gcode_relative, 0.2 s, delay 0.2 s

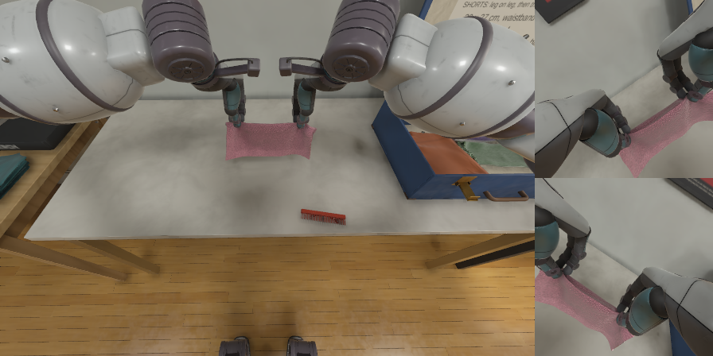R 618 -89 294, -1 4 -100, 100 7 -1, 0, tips 23 49 152, 31 70 154, 7 67 153. L 619 81 294, 0 -4 -100, -100 7 0, 0, tips 24 -51 152, 31 -72 154, 6 -69 153. Base. Head 0 54. Camera 192 0 624, 58 0 -81, 0 -100 0

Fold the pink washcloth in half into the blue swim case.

M100 (base) 0.7 -32.5 0.0
